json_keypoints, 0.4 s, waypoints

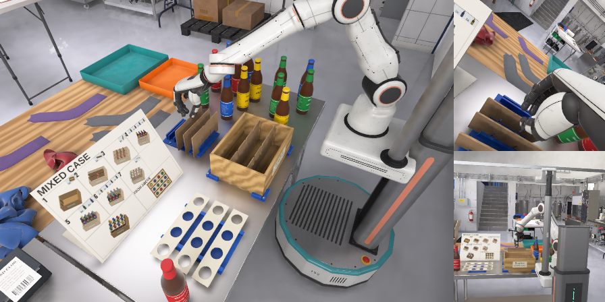R 720 304 146, 7 0 -100, 100 0 7, 13, tips 21 50 176, 34 83 178, 8 84 177, -14 57 94, -30 55 85. Base. Camera 137 1034 859, 34 -61 -71, -88 -48 0
{"arm": {"points": [711.6, 303.2, 266.0, 703.7, 303.6, 145.2, 736.5, 303.5, 147.5], "thumb": [21.4, 49.5, 176.2], "index": [33.5, 83.5, 177.6], "middle": [8.4, 83.9, 177.4], "ring": [-13.7, 57.2, 93.7], "little": [-29.9, 55.4, 84.9]}, "base": [0.0, 0.0, 0.000]}

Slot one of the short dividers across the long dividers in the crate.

{"arm": {"points": [710.9, 302.9, 232.9, 704.0, 303.6, 112.0, 736.6, 303.5, 114.6], "thumb": [20.7, 50.2, 176.2], "index": [33.5, 82.8, 177.7], "ring": [-13.8, 57.2, 93.9], "little": [-29.7, 55.3, 84.4]}, "base": [0.0, -0.1, 0.000]}
